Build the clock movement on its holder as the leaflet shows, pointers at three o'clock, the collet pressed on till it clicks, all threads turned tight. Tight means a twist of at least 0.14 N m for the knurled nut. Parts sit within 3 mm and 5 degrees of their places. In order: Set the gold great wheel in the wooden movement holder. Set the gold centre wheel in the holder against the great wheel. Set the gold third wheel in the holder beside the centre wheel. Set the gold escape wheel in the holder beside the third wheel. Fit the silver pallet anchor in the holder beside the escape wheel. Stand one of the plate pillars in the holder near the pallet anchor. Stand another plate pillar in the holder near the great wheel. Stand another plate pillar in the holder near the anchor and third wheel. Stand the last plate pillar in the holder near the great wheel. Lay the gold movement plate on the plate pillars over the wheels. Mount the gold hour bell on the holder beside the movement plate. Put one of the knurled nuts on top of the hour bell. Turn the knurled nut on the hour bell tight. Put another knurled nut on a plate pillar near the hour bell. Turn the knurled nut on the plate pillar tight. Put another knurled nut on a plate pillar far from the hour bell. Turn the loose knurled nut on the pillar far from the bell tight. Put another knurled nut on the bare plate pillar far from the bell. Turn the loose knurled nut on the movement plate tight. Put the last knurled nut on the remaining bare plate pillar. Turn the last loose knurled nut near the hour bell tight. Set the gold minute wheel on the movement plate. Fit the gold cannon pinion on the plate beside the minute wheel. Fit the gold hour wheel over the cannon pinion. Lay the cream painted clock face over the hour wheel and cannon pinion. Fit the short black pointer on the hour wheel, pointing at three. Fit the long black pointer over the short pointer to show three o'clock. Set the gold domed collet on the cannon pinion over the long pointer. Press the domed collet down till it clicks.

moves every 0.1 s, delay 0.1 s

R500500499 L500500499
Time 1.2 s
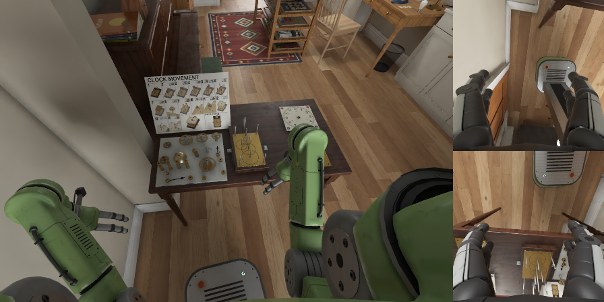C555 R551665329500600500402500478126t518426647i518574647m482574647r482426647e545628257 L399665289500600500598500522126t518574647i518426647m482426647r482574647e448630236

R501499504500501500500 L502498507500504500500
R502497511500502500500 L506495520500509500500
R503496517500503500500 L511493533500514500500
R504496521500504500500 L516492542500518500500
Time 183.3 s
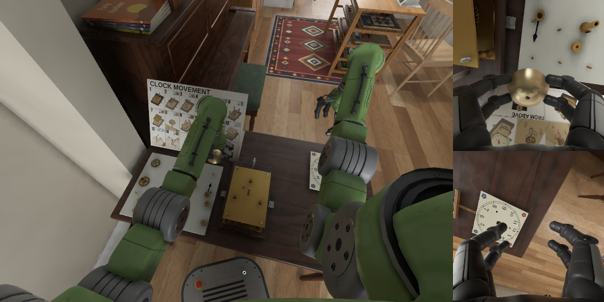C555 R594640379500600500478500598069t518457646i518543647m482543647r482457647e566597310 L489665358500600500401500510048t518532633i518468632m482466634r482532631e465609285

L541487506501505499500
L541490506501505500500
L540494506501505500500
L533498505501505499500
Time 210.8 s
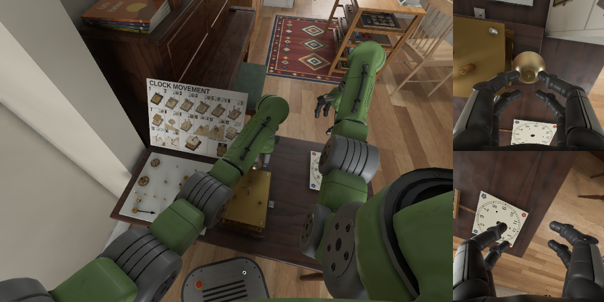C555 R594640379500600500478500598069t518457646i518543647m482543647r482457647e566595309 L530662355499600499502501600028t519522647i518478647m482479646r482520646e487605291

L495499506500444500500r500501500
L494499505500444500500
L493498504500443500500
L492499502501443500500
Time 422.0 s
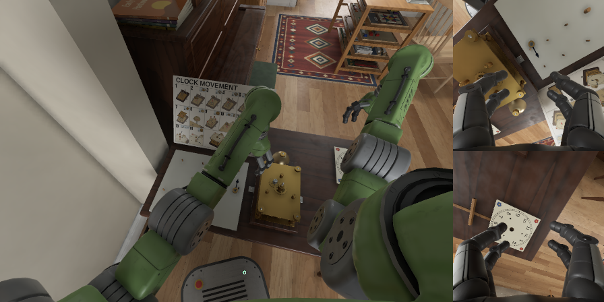C555 R616637371500600500478500598069t518457646i518543647m482543647r482457647e576591307 L517644341500600500425500566070t518543647i518457647m482458647r482542646e477599277

R449490503 L458494518500451500500
R445490504 L458494516500451501500
R445490504 L459494515500451501500e484494508
R445490504e477498499 L459494514500451500500e484499507
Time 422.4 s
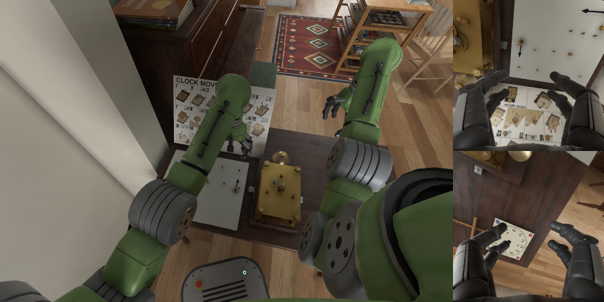C555 R595633373501600501478500598069t518457646i518543647m482543647r482457647e566590304 L500642350500600500400500498070t518543647i518457647m482458647r482543646e470594280

R445490504e478501501 L459495513501451500500e484499506
R444492504e478501502 L459494512501451501500e485498506
R444493504e479499502 L460493511500451501500e485498507
R444496504e479499503 L461494510500451500500e485498507
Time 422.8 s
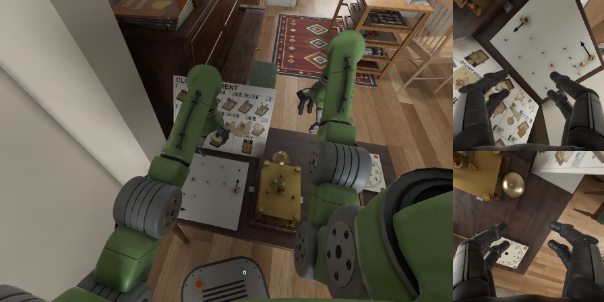C555 R571630375501600500478500598069t518457646i518543647m482543647r482457647e556590302 L483639356500600500427500431070t518543647i518457647m482458647r482543646e463593282

R445498504 L462494509500451500500e485499508
R445499504e479500505 L464494508500451500500e486497507
R447499504e480501506 L467495507500454501500e487497506
R456501503 L475498505501465501500
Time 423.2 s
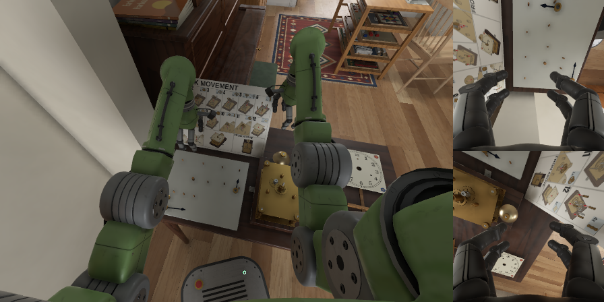C555 R548629377501600500478500598069t518457646i518543647m482543647r482457647e547590303 L467637360500600499492499400070t518543647i518457647m482458647r482543646e456592285

R467505501 L484502503501477500500
R483510500 L493502500500489500500
R495514499 L498500499500497500500
R500517499
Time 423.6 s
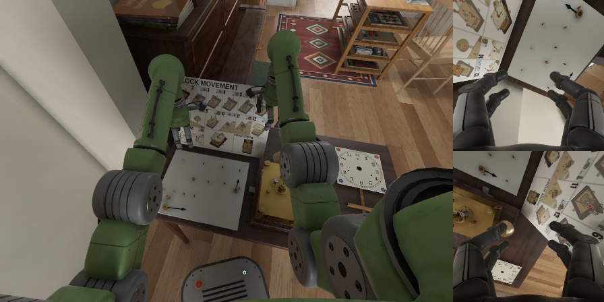C555 R536632378500600500478500598069t518457646i518543647m482543647r482457647e541591304 L461638361500600499522499402070t518543647i518457647m482458647r482543646e454591286

R500515499
R500509498
hold
hold
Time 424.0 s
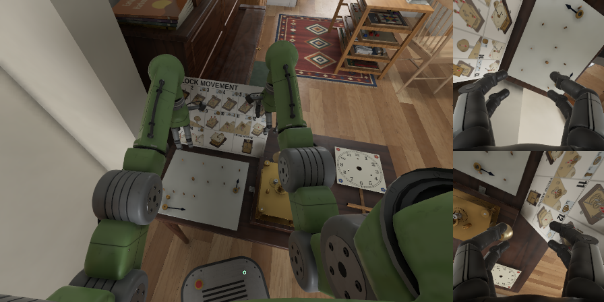C555 R536638378500600500478500598069t518457646i518543647m482543647r482457647e541595303 L461638362500600500522500402070t518543647i518457647m482458647r482543646e453591286

L500499498
R500499499
hold
B500498498
B499492494
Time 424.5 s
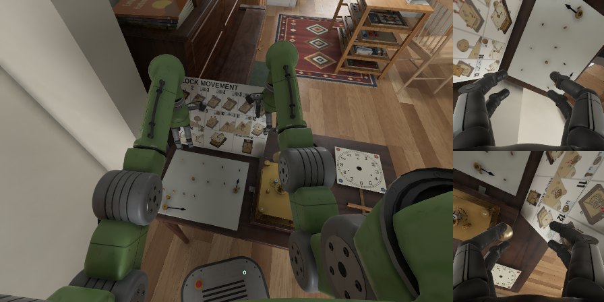C555 R536638378500600500478500598069t518457646i518543647m482543647r482457647e541595303 L461638361500600500521500402070t518543647i518457647m482458647r482543646e453591286

B498482487
B497472479
B496464472
B495457467
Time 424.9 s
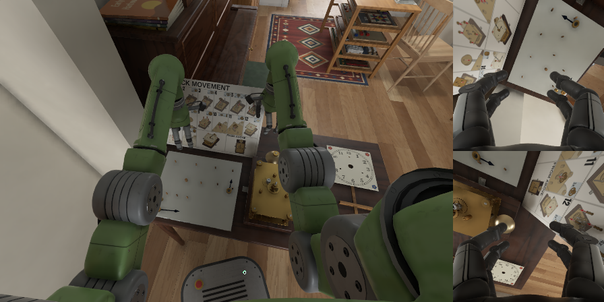C555 R537637378501600500478500598069t518457646i518543647m482543647r482457647e544595304 L462638362501600500521500402070t518543647i518457647m482458647r482543646e456591286

B494450462
B493445458
B492442456
B492440454
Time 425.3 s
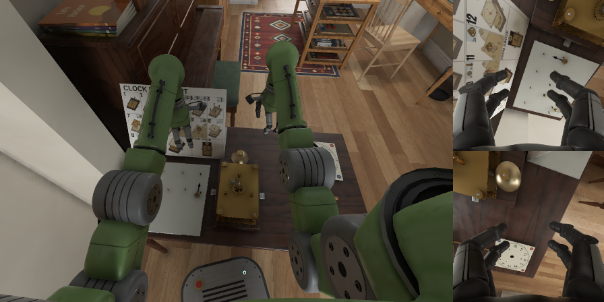C555 R536638378500600500478500598069t518457646i518543647m482543647r482457647e542595303 L461638361500600500521500402070t518543647i518457647m482458647r482543646e454591285

B492440453
B492440453
B492442456
B493446459
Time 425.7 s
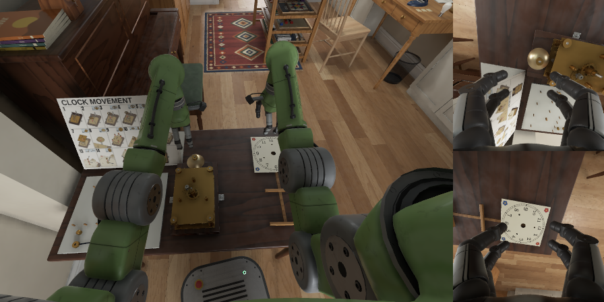C555 R536638378500600500478500598069t518457646i518543647m482543647r482457647e541595303 L461638361500600500521500402070t518543647i518457647m482458647r482543646e453591286

B494452463
B495459468
B496466474
B498474480
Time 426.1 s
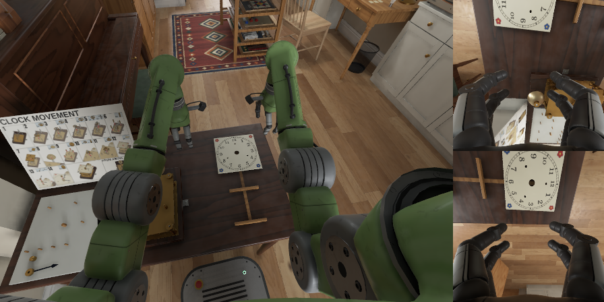C555 R535638378499600500478500598069t518457646i518543647m482543647r482457647e540595303 L460638361500600500521500402070t518543647i518457647m482458647r482543646e452591286

B499483487
hold
hold
hold
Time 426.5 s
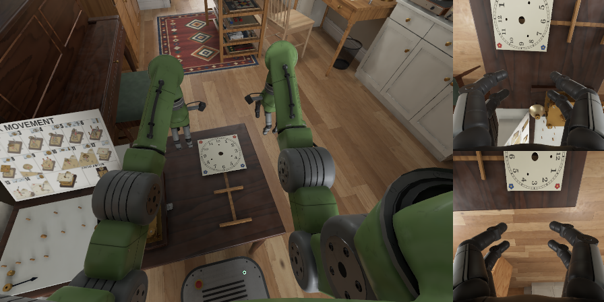C555 R535638378499600500478500598069t518457646i518543647m482543647r482457647e539595303 L460638361500600500521500402070t518543647i518457647m482458647r482543646e451591286

hold
hold
hold
hold
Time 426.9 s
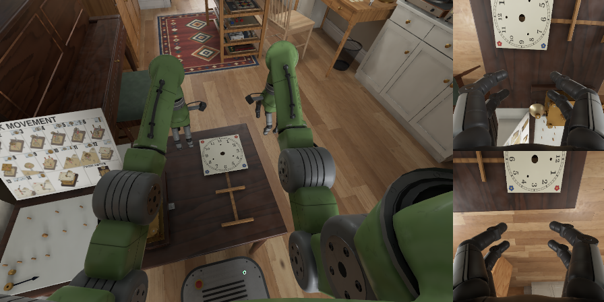C555 R537638378500600500478500598069t518457646i518543647m482543647r482457647e542595304 L462638362500600500521500402070t518543647i518457647m482458647r482543646e454591286

hold
hold
hold
R494513496499500506500 L502514499501500494500
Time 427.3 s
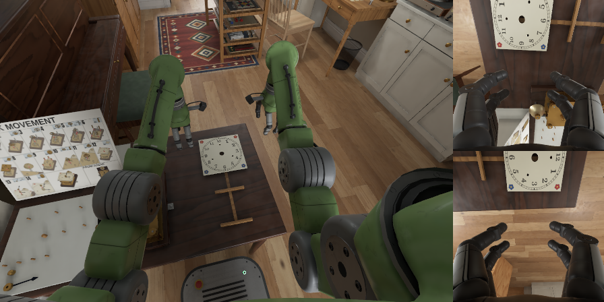C555 R536638378500600500478500598069t518457646i518543647m482543647r482457647e541595303 L461638361500600500521500402070t518543647i518457647m482458647r482543646e453591286

R488529494498501512500 L505529499503501488500
R483543493496501517500 L507543499504501482500
R480549492496501521500 L509550500505501479500
R479553491496501523500 L510554500505501477500
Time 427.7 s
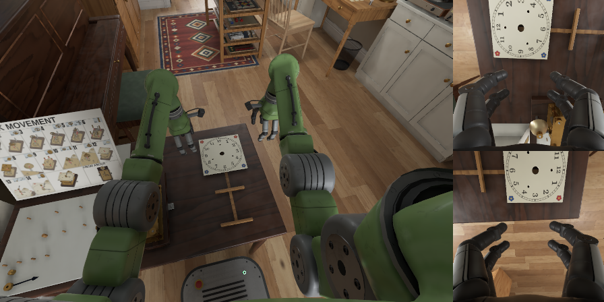C555 R531649377485599496479500598069t518457646i518543647m482543647r482457647e543601303 L464649362516599503520499402070t518543647i518457647m482458647r482543646e450598284

R479551491496501522500 L510553500505500478500
R482542493497501518500 L508543500505500482500
R487531495498501514500 L505531500504500486500
R493516496 L503517499
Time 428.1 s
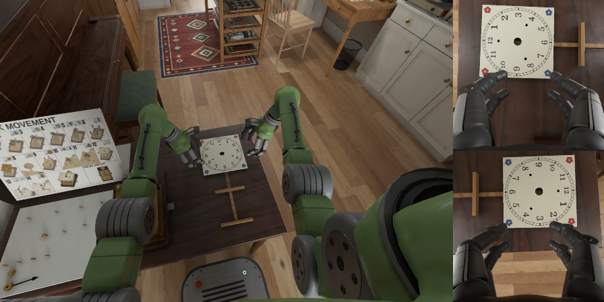C555 R522670373456589490480501598069t518457646i518543647m482543647r482457647e547611302 L469670362544589508519499402069t518543647i518457647m482458647r482543646e446611280

L501505499501500497500
L500499499501500499500
hold
hold
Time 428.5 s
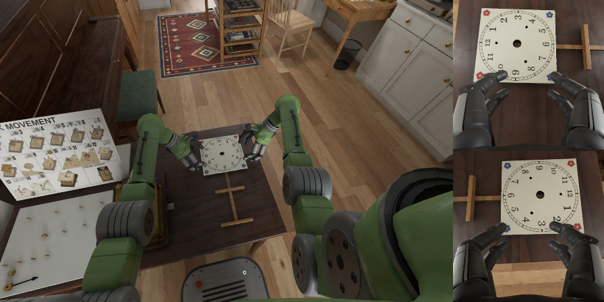C555 R520674372450586490481500598069t518457646i518543647m482543647r482457647e547613302 L470674363551586510519500402069t518543647i518457647m482458647r482543646e444614279

hold
R500500500 L500500499
R500500499500500501500 L501500499
hold
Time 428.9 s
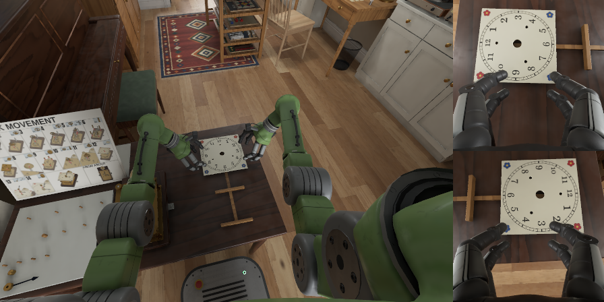C555 R520675373450586490481500598069t518457646i518543647m482543647r482457647e547613302 L470675363551586510519500402069t518543647i518457647m482458647r482543646e444614279

R500499499
R500499499
hold
R498503500 L500504501
R496511502 L502512503
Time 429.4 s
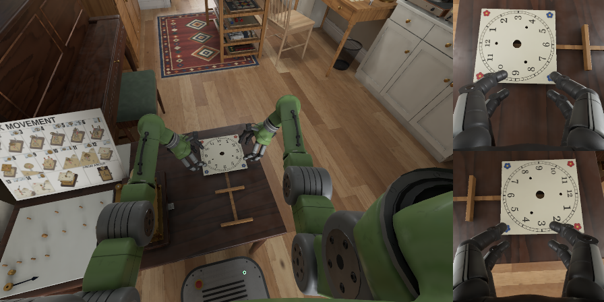C555 R520675373449586490481500598069t518457646i518543647m482543647r482457647e547613302 L470675363551586510519500402069t518543647i518457647m482458647r482543646e444614279

R494515503 L503517504
R495515501e498509503 L503516502e500501505
R497512499 L503512500
R498507498 L502507498
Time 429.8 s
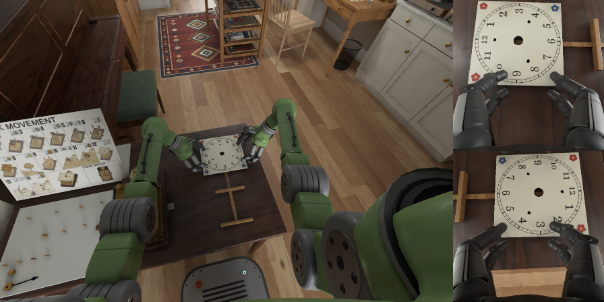C555 R518680374449586490481500598069t518457646i518543647m482543647r482457647e547615303 L471681364551586510519500402069t518543647i518457647m482458647r482543646e445615282

R499503498 L501503498
hold
L500501499
hold
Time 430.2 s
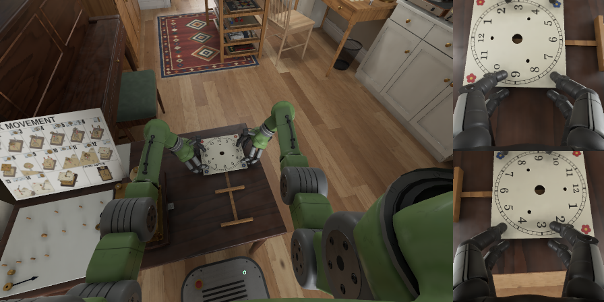C555 R518682374449586490481500598069t518457646i518543647m482543647r482457647e547616304 L472682365551586510519500402069t518543647i518457647m482457647r482542646e445615282

hold
R496500498e500499501 L504501499e501506501
R492500498 L508500500m500499500r500501501
R491499497 L508500500500501499500
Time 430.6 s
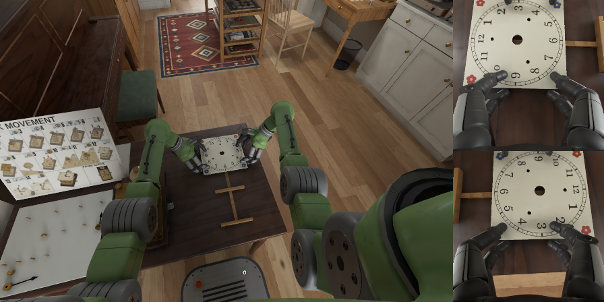C555 R517682374449586490481500598069t518457646i518543647m482543647r482457647e546615304 L473682365551586510519500402069t518543647i518457647m482457647r482543646e445615282

R492499497500499501500 L508499500
R491499498 L509498500
R492499498r500500499 L509498499
R492499497 L509498499501501498500
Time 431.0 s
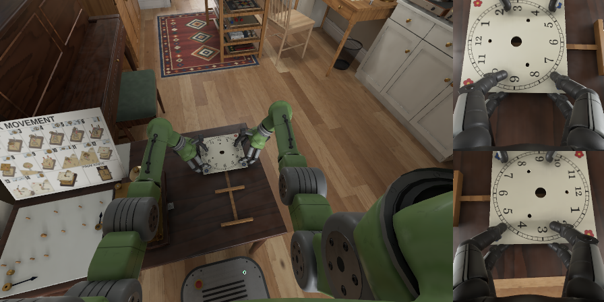C555 R516682373450586490480500598069t518457646i518543646m482543646r482457647e546615303 L474682365550586509519500402069t518543647i518457647m482457646r482543647e446615282

L508498500
R491498498 L508497501r500501500
R491496498 L508495501
R491493498t501500501r500500501 L508492501
